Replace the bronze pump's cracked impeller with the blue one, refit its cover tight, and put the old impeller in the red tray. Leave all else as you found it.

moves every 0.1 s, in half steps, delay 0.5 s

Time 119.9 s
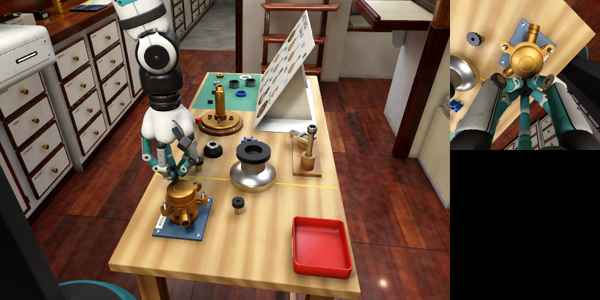C534 R470606394500600500412500548022t500481646i518495646m511515646r489515646l483494646e430450389

R497498499500540500500t500499500m501501500r500501500
R497498499500580500500t500498500i502499500m501502500r499502500l498499500
R497498499500598500500t500497500i503499500m502503500r498503500l497499500
R497498499500602500500t500498500r498502500
R497498499500604500500r498503500l496499500
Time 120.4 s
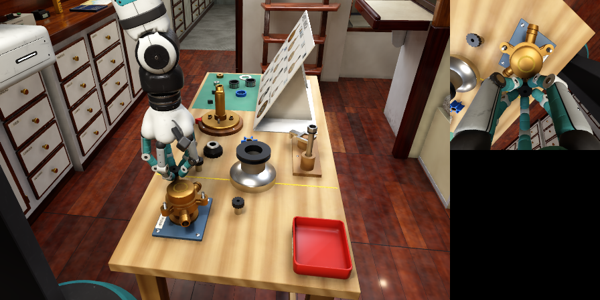C534 R470606394500600500414500551025t500479646i520494646m512516646r488516647l481494647e430450389

R497498499500604500500t500499501i501499501m501501500
R497498499500604500500m500501500l498499500
R497498499500604500500t500499501
R497498499500604500500
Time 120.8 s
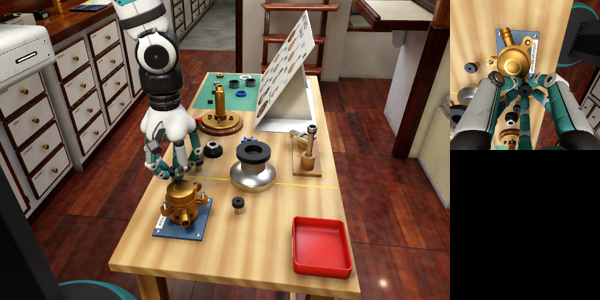C534 R470606394500600500466500594031t500476646i522493646m514519646r486518647l479493647e430450389

R497498499500604500500
R497498499500604500500
R497498499500604500500
R497498499500604500500
